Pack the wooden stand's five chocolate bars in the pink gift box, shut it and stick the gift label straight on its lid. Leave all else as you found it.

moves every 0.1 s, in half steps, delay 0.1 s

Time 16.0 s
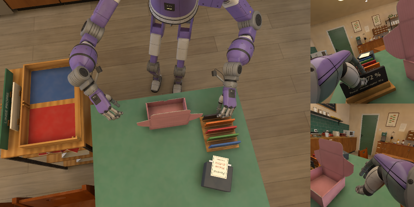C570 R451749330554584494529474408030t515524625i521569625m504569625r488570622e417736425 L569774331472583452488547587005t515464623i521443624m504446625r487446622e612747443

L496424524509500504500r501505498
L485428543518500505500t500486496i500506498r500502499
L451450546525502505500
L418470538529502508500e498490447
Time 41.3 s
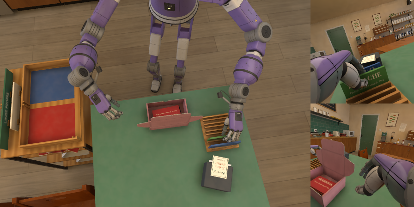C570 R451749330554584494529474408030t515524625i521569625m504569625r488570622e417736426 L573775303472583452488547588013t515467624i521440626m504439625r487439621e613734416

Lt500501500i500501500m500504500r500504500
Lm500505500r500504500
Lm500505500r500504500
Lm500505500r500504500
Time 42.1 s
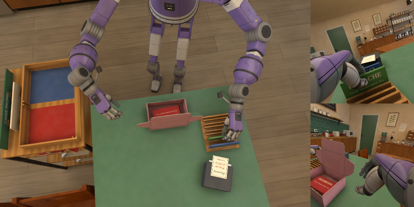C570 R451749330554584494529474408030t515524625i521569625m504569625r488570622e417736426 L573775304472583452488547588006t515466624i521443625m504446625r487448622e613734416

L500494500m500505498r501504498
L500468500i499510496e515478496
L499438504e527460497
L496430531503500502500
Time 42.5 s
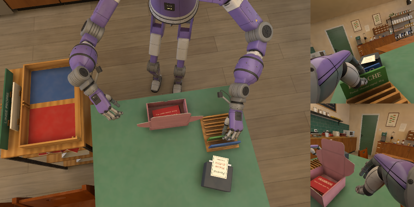C570 R451749330554584494529474408030t515524625i521569625m504569625r488570622e417736425 L573773304472583452488547588005t515465624i521444625m504446625r487448622e614732415

L491444562506500502500
L489464587508502503500t501482494m500504498r500501500
L485478599510502502500
L479486604512502504500
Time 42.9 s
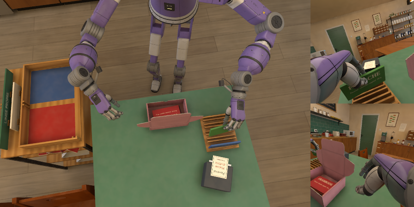C570 R451749330554584494529474408030t515524625i521569625m504569625r488570622e417736425 L571761315471584455488544589003t515465624i521445625m504447625r487450621e623722421

L469488598514502505500e534430528
L444488581518504505500r501502499
L420490556521502505500
L402490532523502506500
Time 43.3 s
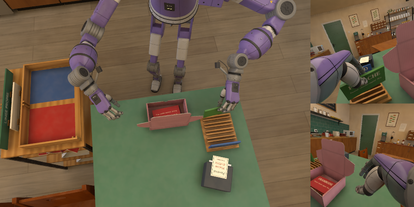C570 R451749330554584494529474408030t515524625i521569625m504569625r488570622e417736425 L562757336468588465488533594003t515464624i521445625m504447625r488450621e629713426

L394494516521502505500
L391494507518504503500
L390496504516506501500
L391496500513508499500e412558430
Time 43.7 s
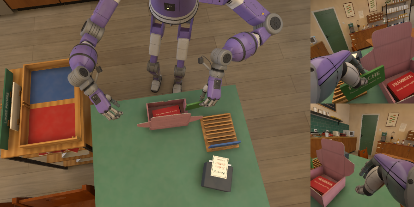C570 R451749330554584494529474408030t515524625i521569625m504569625r488570622e417736425 L540756340465591478489519598003t515464624i521445625m504447625r488450621e615731414

L389498499511510498500e408546429
L393500496511508498500e406534435
L396500499511508498500
L411498499508506498500
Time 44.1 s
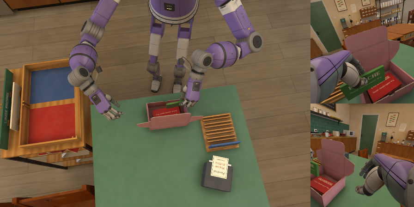C570 R451750330554584494529474408030t515524625i521569625m504569625r488570622e417736425 L520756340465593488494511599003t515464624i521445625m504447625r488450621e600738404

L435500499506506499500
L467498499
L490498500
L500500500
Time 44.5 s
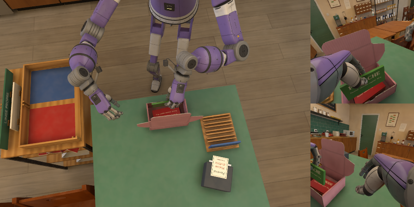C570 R450749330554584494529474408030t515524625i521569625m504569625r488570622e417736425 L505756340466594493498507600003t515464624i521445625m504447625r488450621e587741397

hold
L500504500
L501520498507500500500
L501538496514498500500
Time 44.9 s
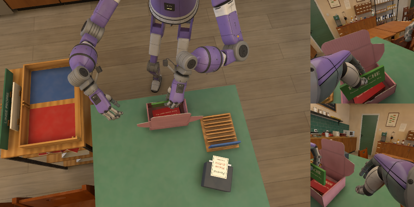C570 R451749330554584494529474408030t515524625i521569625m504569625r488570622e417736425 L505757340466594493498506600003t515464624i521445625m504447625r488450621e586741397

L502546494516500501500
L501548496516500501500
L501546496514500500500
L501540496513500499500
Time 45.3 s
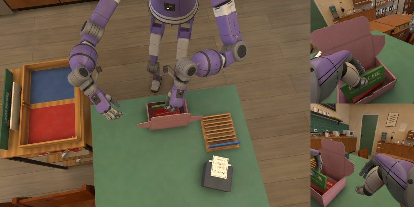C570 R451749330554584494529474408030t515524625i521569625m504569625r488570622e417736425 L506766340466594503498496600003t515464624i521445625m504447625r488450621e586743398

L501524498509500501500
hold
L500500500500500500500
hold
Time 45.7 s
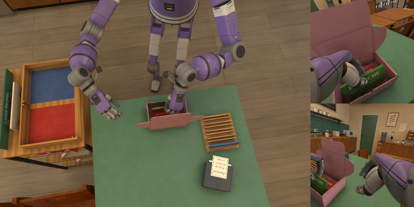C570 R451749330554584494529474408030t515524625i521569625m504569625r488570622e417736425 L506771340465593509498489599003t515464624i521445625m504447625r488450621e585744398

Lt500487495i500507498m501503499r500501500
L501502496t500495499i500502500m500501500
L501502491t500501500i500499500m500499500r500499500
L501504488t500501500
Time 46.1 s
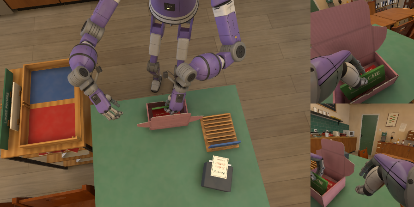C570 R451749330554584494529474408030t515524625i521569625m504569625r488570622e417736425 L506771339465593509498490599004t515465624i521445625m504447625r488449622e584744398

L502504487498498499500t500501499i500498499m500498499r500498499e501494496
L504508488496496499500t500502500i500497500m500497500r500497500
L503510485494496498500t500505500i500494500m500493500r500493500
L502514487493496500500t500509500i500489501m500487501r500487500
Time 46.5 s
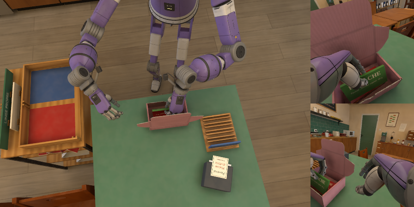C570 R451749330554584494529474408030t515524625i521569625m504569625r488570622e417736425 L506772336466594507497491600010t515467624i521441625m504444625r488446621e584743398

L502510487493494500500t500507499i500491500
L502508487486492500500t500504500r500490500
L501504488477492498500i500498500
L502502494471492497500
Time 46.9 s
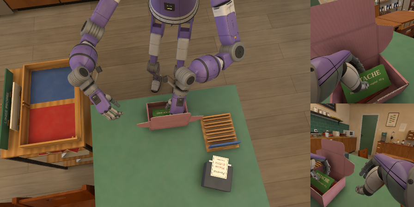C570 R451749330554584494529474408030t515524625i521569625m504569625r488570622e417736425 L506775333466594497492500600029t515475624i521431625m504432626r488433621e584745400

L501494498468492497500i500501500
L504466505471494497500i500501500
L513442514477498498500
L544444518484500499500e552482512
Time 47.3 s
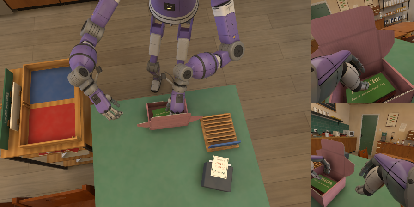C570 R451749330554584494529474408030t515524625i521569625m504569625r488570622e417736425 L507772332468592478488519597029t515475625i521432625m504432626r488431621e585748403

L576464521488500499500e581472524
L597482518493500500500e596464540
L607494518496502502500e601454551
L610498517e604440557
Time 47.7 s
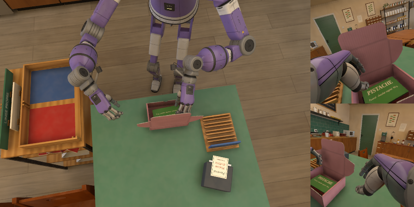C570 R451749330554584494529474408030t515524625i521569625m504569625r488570622e417736425 L521763336469590469488528595029t515475625i521432625m504432626r488431621e599743408

L612502517499500502500e598428558
L611500516499500502500e589414557
L610502510497500501500e580404553
L596500484494500501500
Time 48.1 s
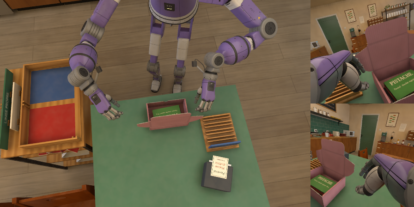C570 R451750330554584494529474408030t515524625i521569625m504569625r488570622e417736425 L544763339467589468488530595029t515475625i521432625m504432626r488431621e620728420

L586504453493500500500
L563504422492498497500
L543504406491498496500
L531504395491498496500
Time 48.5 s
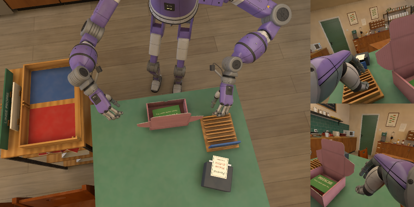C570 R451749330554584494529474408030t515524625i521569625m504569625r488570622e417736425 L562763330468587464488534593029t515475625i521432625m504432626r488431621e627717424

L530506394491496496500
L530506394488496496500
L529508401488498496500
L530514418491498496500
